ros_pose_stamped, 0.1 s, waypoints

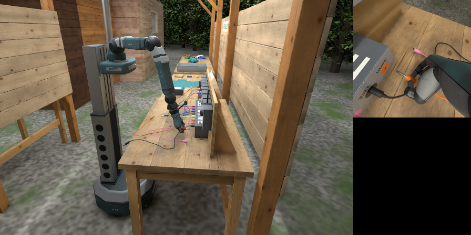R 562 -248 876, 40 44 -80, -4 -87 -49, 2, tips 18 34 106, 18 58 108, 6 45 63. Base. Camera 622 -1512 1509, -8 92 -39, 100 9 1
pose: {position: {x: 0.5617, y: -0.2481, z: 0.8758}, orientation: {x: -0.947, y: 0.070, z: -0.194, w: 0.246}}
gripper: {position: 0.0022}
thumb: {thumb_x: 0.0179, thumb_y: 0.0340, thumb_z: 0.1062}
index: {index_x: 0.0183, index_y: 0.0576, index_z: 0.1084}
middle: {middle_x: 0.0065, middle_y: 0.0447, middle_z: 0.0628}
base: {forward: 0.0000, left: 0.0000, turn_left: 0.000}

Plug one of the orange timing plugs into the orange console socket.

pose: {position: {x: 0.5761, y: -0.2469, z: 0.8717}, orientation: {x: -0.950, y: 0.046, z: -0.195, w: 0.240}}
gripper: {position: 0.0000}
thumb: {thumb_x: 0.0187, thumb_y: 0.0391, thumb_z: 0.1038}
index: {index_x: 0.0195, index_y: 0.0509, index_z: 0.1050}
middle: {middle_x: 0.0065, middle_y: 0.0447, middle_z: 0.0627}
